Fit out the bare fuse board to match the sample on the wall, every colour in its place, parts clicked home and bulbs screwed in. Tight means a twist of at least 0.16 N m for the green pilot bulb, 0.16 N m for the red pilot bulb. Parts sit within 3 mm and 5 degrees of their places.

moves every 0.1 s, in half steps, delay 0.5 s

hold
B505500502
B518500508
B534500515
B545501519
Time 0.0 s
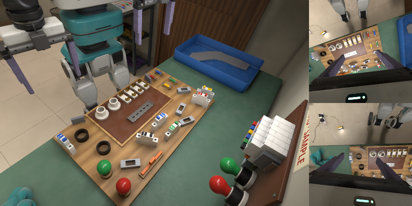C547 R434593352500600500575500566128e362514369 L507580405500600500575500566128e536513474

B547501520
B541501518
B527500512
B511500505
hold
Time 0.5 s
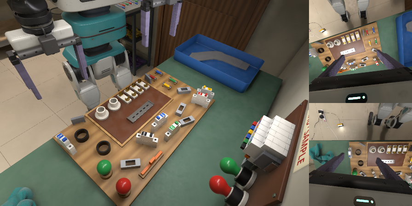C547 R447593343500600500573500568128e374514358 L518580399500600500573500569128e545513469

hold
hold
hold
hold
hold
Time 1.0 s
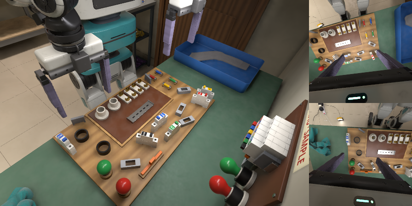C547 R461594334500600500570500571128e388514346 L530580393500600500570500571128e554513464

R500502500 L500502500
R500512500e500512500 L500512500e500512500
R500528500e500528500 L500528500e500528500
R500542500e500540500 L500542500e500540500
R500548500e500544500 L500548500e502546500
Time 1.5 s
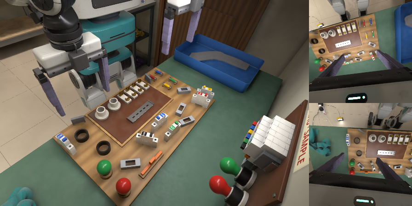C547 R460593334500600500570500571128e387514347 L529580394500600500570500571128e553513465

R500548500e500544500 L500548500e502546500
R500540500e500542500 L500540500e500540500
R500524500e498532502 L500524500e498530500
hold
hold
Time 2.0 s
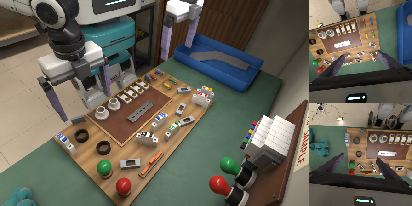C547 R460602334500600500570500571128e387521347 L529589393500600500570500571128e554521465

hold
hold
hold
hold
R498500498
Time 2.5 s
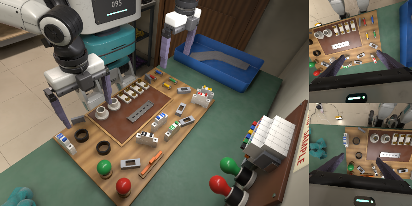C547 R460607334500600500570500571128e387528347 L529594393500600500570500571128e553527465

R493498493498504500500
R487494486498506498500
R483492483498508498500
R476490478498510498500e477498510
R471488475496512499500e474498513
R467486473495514497500e468502514
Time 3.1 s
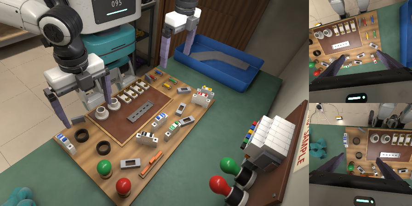C547 R460607334500600499571500570128e387528347 L529594393500600500570500571128e553527465

R462488470495514497500e464506514
R458488469497516496500e462510515
R456488471497518496500e460516515
R455490473497520496500e458518517
R453496474499520494500e458522517
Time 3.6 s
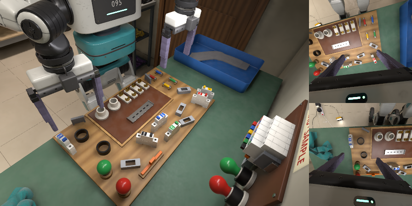C547 R453604328502600496578501563128e379529350 L529594394500600500570500571128e554527465

R453500478501518494500e458528515
R456504481501518494500e462534513
R461510484503518493500e463540510
R468516489507518493500e469544507
R475522494509516492500e474548504
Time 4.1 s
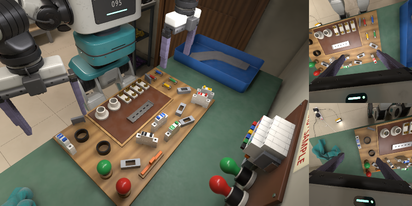C547 R441602320506600494587497549128e368534354 L529594394500600500570500571128e553527465

R484528499509514492500e478552502
R494534503511512492500e485556496
R503538508513510492500e494558491
R514538512513506492500e500558488
R527536514513502494500e511556482
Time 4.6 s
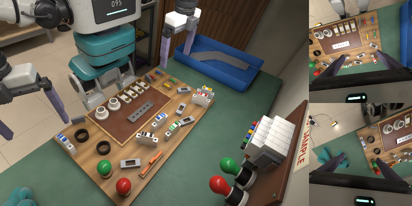C547 R431605316513599497594488533128e358546356 L529594393500600500570500571128e553527465

R535534516511500496500e520554476
R542532517511498496500e526552473
R548524518510494496500e532548472
R550520520506492501500e537532469
R554514517504492501500e545518468
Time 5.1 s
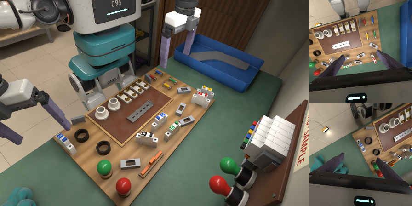C547 R434615318522597507594477524128e357561354 L529594393500600500570500571128e553527465

R554508517503490504500e544510470
R551504515499488504500e546504472
R547500512497488507500e546502474
R542496511495488507500e545494476
R540494507493490507500e545488478
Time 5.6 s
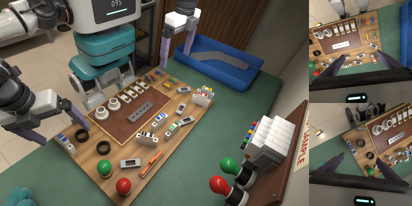C547 R447621323522596516593474527128e367572346 L529594394500600500570500571128e553527465

R536490506491490508500e543484480
R529488505492490510500e540480483
R525488502492492510500e536478486
R522486498491494508500e531476489
R518486497489494508500e527476491 Le500498500
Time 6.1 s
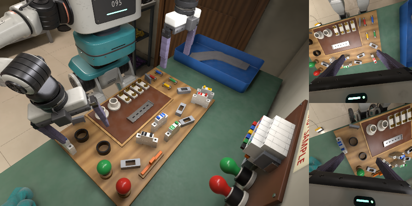C547 R459621326514598515591481538128e380571339 L529594393500600500570500571128e553527465

R513488496489496506500e523478494 Le498500500
R509490494491496506500e518480497
R507488495493498505500e516480497
R506490497495498505500
R504494497496498503500 L500500500
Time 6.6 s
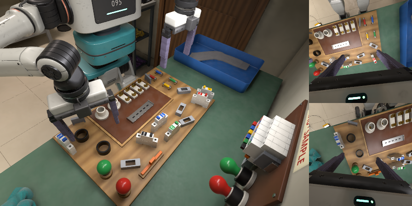C547 R466617327505600507589493546128e390565335 L529594393500600500570500571128e554527465

R502498498
R502498500
hold
hold
hold
